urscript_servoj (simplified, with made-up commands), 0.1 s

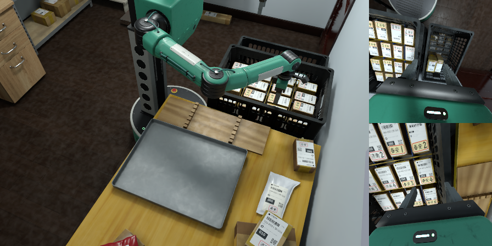R joints 86 18 -91 76 -95 88 -130, 678 -61 867, 1 -4 -100, 12 -99 4, 74. L joints 124 70 -104 128 110 -98 -116, 414 323 1050, -1 0 -100, -11 99 1, 68. Torso joints 565. Base. Camera 771 -1138 1916, -30 53 -79, 87 49 0
right: servoj([1.5041, 0.3186, -1.5897, 1.3205, -1.6559, 1.5353, -2.2608])
right: rq_move(83)
left: servoj([2.1636, 1.2264, -1.8146, 2.2380, 1.9202, -1.7055, -2.0213])
left: rq_move(97)
set_torso([0.565])
set_base([0.000, 0.000, 0.0000])

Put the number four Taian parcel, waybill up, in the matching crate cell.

right: servoj([1.5454, 0.4395, -1.5651, 1.4976, -1.6207, 1.5836, -2.2075])
